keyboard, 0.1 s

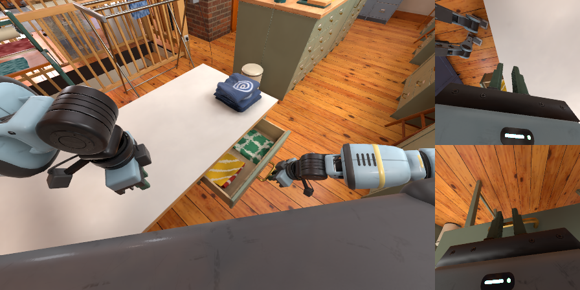R 236 617 269, -29 92 26, -68 -1 -73, 20. L -184 359 145, -1 100 0, -42 0 91, 20. Base. Head -8 55. Camera 1310, 0 82 57, 100 0 0

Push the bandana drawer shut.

R> a5 w5
